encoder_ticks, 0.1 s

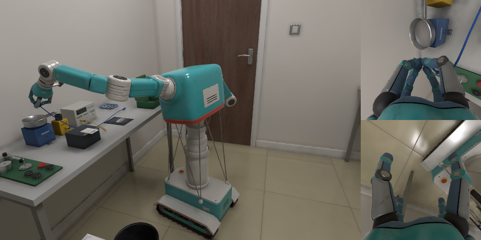R joints -11 43 -39 130 19 -87 -41, 177 -273 489, 0 0 -100, 0 100 0, 126, tips 0 -73 123, 72 0 123, 0 72 123, -72 0 123. L joints 119 125 -101 80 106 -63 32, 403 739 992, 67 13 -73, -37 -79 -49, 3, tips 0 11 120, 3 0 121, 0 -5 122, -15 0 121. Torso joints 265. Base. Camera -729 1184 1277, 55 -76 -36, -82 -57 -4
1927,2538,1609,3522,2267,1063,1579,126,0,-73,123,72,0,123,0,72,123,-72,0,123,3401,3476,900,2959,3255,1326,2417,3,0,11,120,3,0,121,0,-5,122,-15,0,121,265,0,0,2048

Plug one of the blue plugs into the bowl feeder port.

1927,2538,1609,3521,2267,1063,1579,126,0,-73,123,72,0,123,0,72,123,-72,0,123,3398,3479,896,2967,3254,1334,2420,0,0,-9,105,-29,0,89,0,29,88,19,0,94,265,0,0,2048
